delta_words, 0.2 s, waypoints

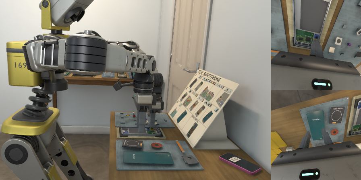R 34 299 776, 0 100 0, -10 0 99, 40. L 97 395 1049, 1 100 0, -8 0 100, 0. Base. Camera 423, 1 22 98, 100 -5 0

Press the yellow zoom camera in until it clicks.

R left 1 up 1 tipaway 0 L left 8 up 14 away 16 tipaway 0 open 18 B500500500
